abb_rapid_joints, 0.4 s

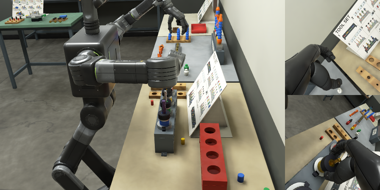R joints 99 23 -105 113 110 -43 -29, 301 52 170, 0 -1 -100, -30 95 -1, 43, tips 15 17 125, 23 76 125, 6 75 125, -9 41 58, -21 40 52. L joints 146 99 -111 113 98 -88 -2, 333 449 343, 0 0 -100, -94 34 0, 57, tips 15 -11 124, 24 -83 126, 6 -83 125, -10 -40 66, -22 -40 59. Torso joints 375. Base. Camera 410 -1243 832, -16 87 -46, 99 14 -7
T_ROB_R: MoveAbsJ [98.6,23.3,-105.0,112.5,110.4,-43.0,-29.0], vmax, fine, tool0;
T_ROB_R: g_MoveTo 43.1;
T_ROB_R: Set_thumb [15.4,17.4,124.6];
T_ROB_R: Set_index [23.4,75.9,125.3];
T_ROB_R: Set_middle [6.0,75.2,125.0];
T_ROB_R: Set_ring [-9.5,41.2,57.5];
T_ROB_R: Set_little [-21.2,40.2,52.4];
T_ROB_L: MoveAbsJ [145.8,99.3,-110.6,112.5,98.2,-87.9,-2.5], vmax, fine, tool0;
T_ROB_L: g_MoveTo 56.8;
T_ROB_L: Set_thumb [15.3,-11.1,124.5];
T_ROB_L: Set_index [23.5,-82.9,126.0];
T_ROB_L: Set_middle [6.2,-82.8,125.0];
T_ROB_L: Set_ring [-9.7,-39.9,65.9];
T_ROB_L: Set_little [-21.8,-39.6,59.1];
Set_torso [374.8];
Set_base [0.0,0.0,0.0];

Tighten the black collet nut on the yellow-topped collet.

T_ROB_R: MoveAbsJ [108.3,22.9,-113.7,123.9,76.3,-33.7,31.1], vmax, fine, tool0;
T_ROB_R: g_MoveTo 27.9;
T_ROB_R: Set_thumb [17.0,34.5,121.4];
T_ROB_R: Set_index [22.4,67.7,124.2];
T_ROB_R: Set_middle [6.1,68.0,123.0];
T_ROB_R: Set_ring [-10.4,42.2,56.5];
T_ROB_R: Set_little [-21.2,41.2,51.4];
T_ROB_L: MoveAbsJ [146.0,98.9,-110.3,112.3,98.4,-88.3,-2.3], vmax, fine, tool0;
T_ROB_L: g_MoveTo 56.9;
T_ROB_L: Set_thumb [15.3,-10.5,124.1];
T_ROB_L: Set_index [23.5,-83.4,125.9];
T_ROB_L: Set_ring [-9.7,-39.8,65.9];
T_ROB_L: Set_little [-21.7,-39.6,59.1];
Set_torso [371.1];
Set_base [0.2,-0.1,0.0];
